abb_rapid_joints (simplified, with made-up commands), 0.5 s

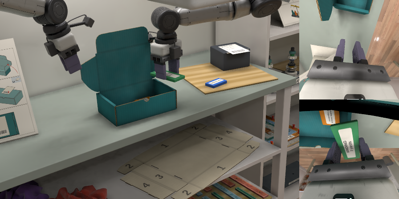R joints 39 33 -78 111 45 -88 64, 362 -109 113, 0 0 -100, 18 -98 0, 49. L joints 76 52 -109 117 74 -54 -28, 403 198 197, -2 -26 -97, -100 9 -1, 24. Torso joints 566. Base. Camera -766 697 603, 77 -50 -39, -56 -83 -5
T_ROB_R: MoveAbsJ [39.1,33.4,-78.5,110.9,44.8,-87.7,63.6], v10, fine, tool0;
T_ROB_R: g_MoveTo 49.2;
T_ROB_L: MoveAbsJ [75.5,52.3,-109.4,116.9,73.8,-53.8,-27.6], v10, fine, tool0;
T_ROB_L: g_MoveTo 23.7;
Set_torso [565.6];
Set_base [0.0,0.0,0.0];

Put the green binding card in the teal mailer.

T_ROB_R: MoveAbsJ [37.8,18.1,-75.9,100.8,41.2,-93.2,78.9], v200, fine, tool0;
T_ROB_R: g_MoveTo 46.6;
T_ROB_L: MoveAbsJ [75.5,52.3,-109.4,116.9,73.8,-53.8,-27.7], v10, fine, tool0;
Set_base [0.0,0.1,0.0];
